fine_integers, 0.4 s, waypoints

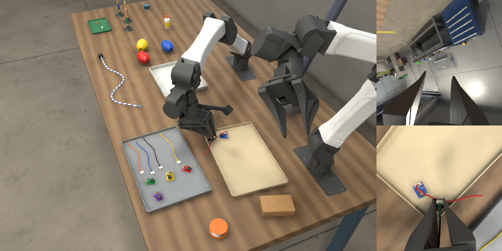R 332 87 31, -23 20 -95, 61 79 2, 16. L 261 392 306, 45 83 -32, -64 56 53, 50. Camera 643 844 834, -21 -70 -68, -95 30 -2
33207,8702,3064,-9132,-26991,-1732,1585,26123,39192,30645,-4811,20122,10950,4971

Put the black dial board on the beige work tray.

33169,8670,3074,-9133,-26981,-1704,1077,26123,39195,30655,-4792,20135,10956,4968
